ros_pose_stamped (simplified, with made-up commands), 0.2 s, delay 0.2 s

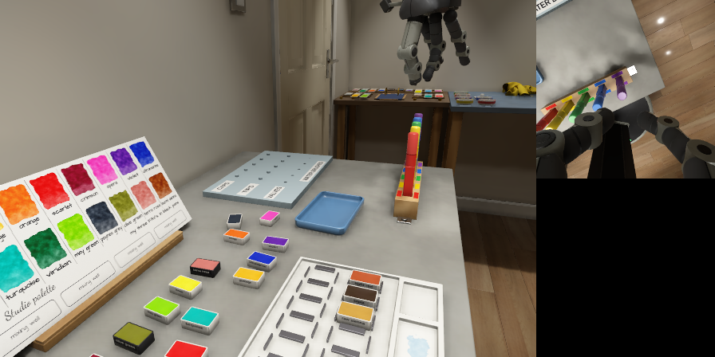R 428 84 241, 2 -7 -100, 19 -98 8, 25, tips 0 -25 176, 30 122 159, 0 23 178, -30 121 160. Base. Camera -135 738 302, 84 -42 -34, -46 -89 -4
pose: {position: {x: 0.4284, y: 0.0841, z: 0.2415}, orientation: {x: 0.995, y: 0.095, z: 0.007, w: 0.038}}
gripper: {position: 0.0250}
thumb: {thumb_x: 0.0000, thumb_y: -0.0249, thumb_z: 0.1755}
index: {index_x: 0.0303, index_y: 0.1215, index_z: 0.1593}
middle: {middle_x: 0.0000, middle_y: 0.0233, middle_z: 0.1780}
ring: {ring_x: -0.0303, ring_y: 0.1212, ring_z: 0.1595}
base: {forward: 0.0000, left: 0.0000, turn_left: 0.000}

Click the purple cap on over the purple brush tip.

pose: {position: {x: 0.4279, y: 0.0837, z: 0.2584}, orientation: {x: 0.986, y: 0.159, z: 0.005, w: 0.041}}
gripper: {position: 0.0254}
thumb: {thumb_x: 0.0000, thumb_y: -0.0247, thumb_z: 0.1754}
index: {index_x: 0.0303, index_y: 0.1244, index_z: 0.1572}
middle: {middle_x: 0.0000, middle_y: 0.0231, middle_z: 0.1781}
ring: {ring_x: -0.0303, ring_y: 0.1243, ring_z: 0.1567}
